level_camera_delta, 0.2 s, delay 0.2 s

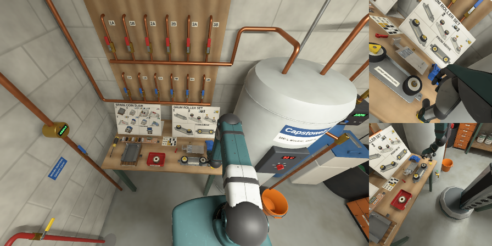R 185 1024 514, 0 100 1, 8 -1 100, 27, tips 16 18 107, 16 76 108, 6 44 74. Camera 1105, 0 75 66, 100 0 0

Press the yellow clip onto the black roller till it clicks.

R534507478500509500493t500503498i500496498m500500500
